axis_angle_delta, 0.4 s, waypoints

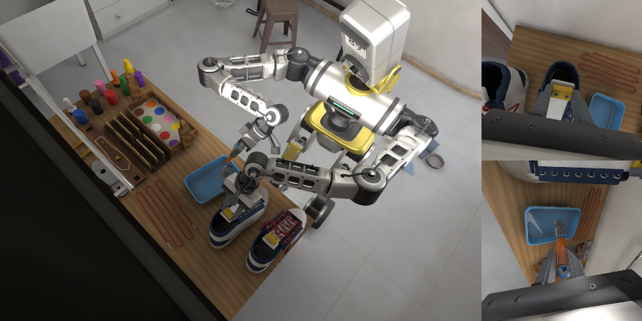R 390 -212 974, 47 -33 -82, 88 15 44, 21. L 564 -93 962, 45 -5 -89, -11 -99 0, 35. Base. Camera 820 93 1859, -41 -27 -87, -62 78 5

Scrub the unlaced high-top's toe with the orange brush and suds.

right position: -2.4 6.5 -1.9; rotation: -0.51 0.09 -0.85 20.1; gripper: 0.0
left position: 0.0 0.0 0.0; rotation: 0.31 0.94 0.16 0.1; gripper: 0.0
base: 0.0 0.0 0.0
